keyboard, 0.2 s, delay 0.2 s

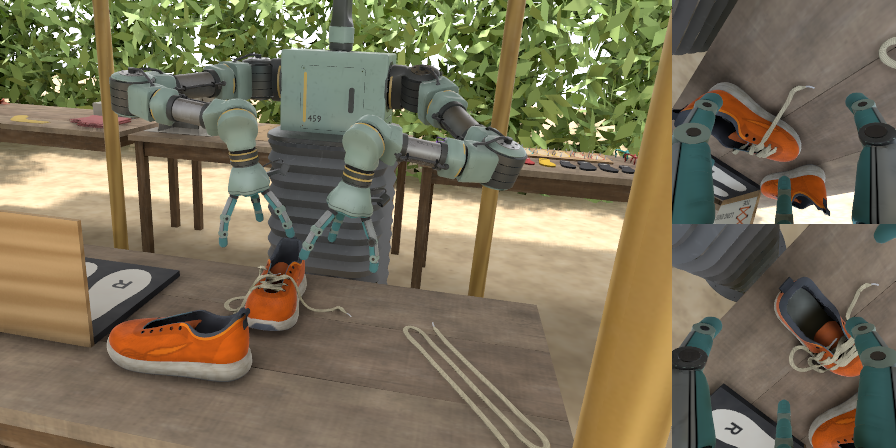R -154 400 1132, 17 99 5, 8 3 -100, 142, tips 0 -82 146, 71 41 146, -71 41 146. L 21 408 1041, -20 98 1, 90 19 -39, 142, tips 0 82 146, 71 -41 147, -71 -40 146. Base. Camera 535, 1 32 95, 100 -5 0

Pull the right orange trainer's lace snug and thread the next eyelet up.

R> d20 f1 w5 i1 q13 j6 L> a33 s20 i1 q1 j2
